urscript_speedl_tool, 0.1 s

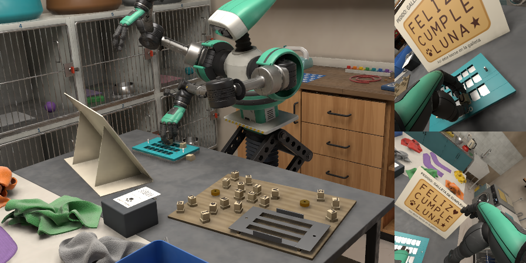R -255 242 1794, 0 100 0, -83 0 -56, 96, tips 15 -12 123, 21 106 124, 4 106 125, -13 107 122, -28 104 102. L -149 626 1800, -2 100 -2, 65 3 76, 18, tips 15 -29 124, 24 -63 125, 6 -62 126, -10 -43 56, -22 -41 51. Base. Camera 667, -2 32 95, 100 6 0

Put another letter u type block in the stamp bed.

speedl(in_tool([0.000, 0.000, 0.000, 0.00, 0.00, 0.00]), a=5) # right
rq_move(0) # right
set_thumb([0.000, 0.000, 0.000]) # right
set_index([0.000, 0.000, 0.000]) # right
set_middle([0.000, 0.000, 0.000]) # right
set_ring([0.000, 0.000, 0.000]) # right
set_little([0.000, 0.000, 0.000]) # right
speedl(in_tool([0.000, -0.001, -0.003, 0.00, 0.00, -0.09]), a=5) # left
rq_move(196) # left
set_thumb([0.000, 0.000, 0.000]) # left
set_index([0.000, -0.015, -0.001]) # left
set_middle([0.001, -0.015, -0.001]) # left
set_ring([0.000, 0.000, 0.000]) # left
set_little([0.000, 0.000, 0.000]) # left
set_base([0.000, 0.000, 0.00])
